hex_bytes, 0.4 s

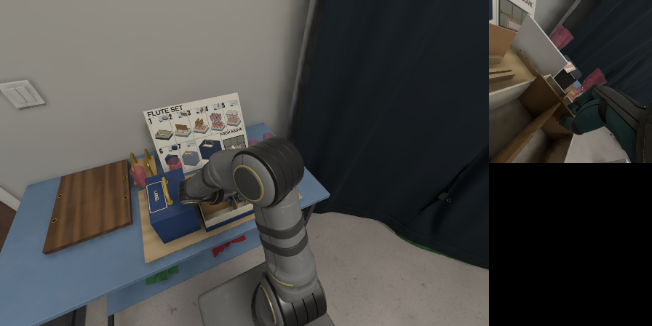R -37 608 413, 16 98 9, 83 -18 53, 1, tips 14 32 104, 17 46 106, 2 44 104. Base. Camera 1512, 0 71 71, 100 0 0

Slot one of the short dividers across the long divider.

8168476A07FF8067D59AC7F372B80D8018D67F68058D9806800800800
